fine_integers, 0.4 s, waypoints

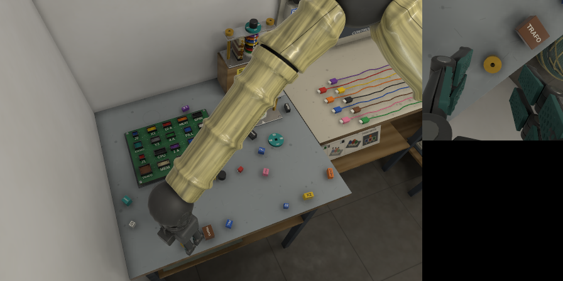R 609 149 889, 0 -1 -100, -99 -12 0, 56. Base. Camera 396 246 1679, 39 -38 -84, -71 -70 -2
60948,14855,88910,23470,-20779,37,5634,0,0,0

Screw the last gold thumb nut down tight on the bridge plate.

60939,14910,84707,23426,-20909,-71,3606,-1,0,2
